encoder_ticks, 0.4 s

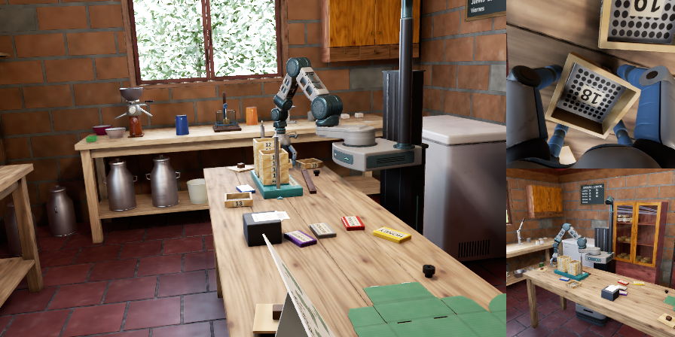R joints 55 15 37 117 0 26 -123, 276 -460 32, 0 0 -100, 61 80 0, 115, tips 0 -66 157, 67 0 158, 0 68 158, -67 0 158. Torso joints 595. Base. Camera 1103 1839 567, -27 -94 -22, -96 29 -5
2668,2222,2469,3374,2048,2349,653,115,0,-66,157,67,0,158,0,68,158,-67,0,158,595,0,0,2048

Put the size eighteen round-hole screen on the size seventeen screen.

2656,2228,2350,3428,2048,2414,666,100,0,-50,156,42,0,157,0,42,156,-42,0,157,595,0,0,2048
